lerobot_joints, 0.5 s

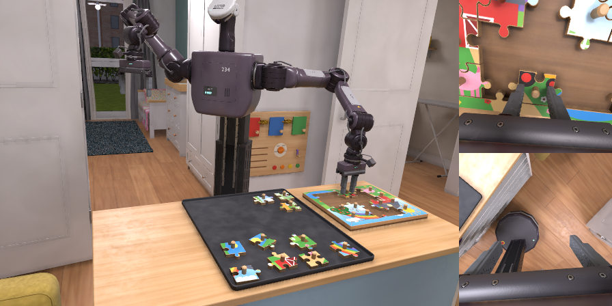R joints -9 136 36 125 -75 48 150, 367 -247 384, 0 0 -100, 0 -100 0, 110. L joints 89 132 -118 105 -62 -6 106, 106 578 36, 0 -1 -100, 70 -71 0, 36. Torso joints 761. Base. Camera 1488 563 547, -90 -33 -28, -36 93 5
{"right_j1.pos": -9.2, "right_j2.pos": 135.8, "right_j3.pos": 35.8, "right_j4.pos": 124.6, "right_j5.pos": -74.8, "right_j6.pos": 47.6, "right_j7.pos": 150.2, "right_grip.pos": 100, "left_j1.pos": 89.1, "left_j2.pos": 132.0, "left_j3.pos": -118.0, "left_j4.pos": 105.0, "left_j5.pos": -62.1, "left_j6.pos": -6.3, "left_j7.pos": 106.0, "left_grip.pos": 33, "t1.pos": 761.4, "forward.pos": 0.0, "left.pos": 0.0, "turn_left.pos": 0.0}

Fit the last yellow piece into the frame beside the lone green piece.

{"right_j1.pos": -9.3, "right_j2.pos": 135.9, "right_j3.pos": 35.8, "right_j4.pos": 124.5, "right_j5.pos": -74.7, "right_j6.pos": 47.6, "right_j7.pos": 150.2, "right_grip.pos": 100, "left_j1.pos": 86.5, "left_j2.pos": 131.6, "left_j3.pos": -110.8, "left_j4.pos": 110.7, "left_j5.pos": -67.3, "left_j6.pos": -5.6, "left_j7.pos": 108.3, "left_grip.pos": 33, "t1.pos": 761.4, "forward.pos": 0.0, "left.pos": 0.0, "turn_left.pos": 0.0}
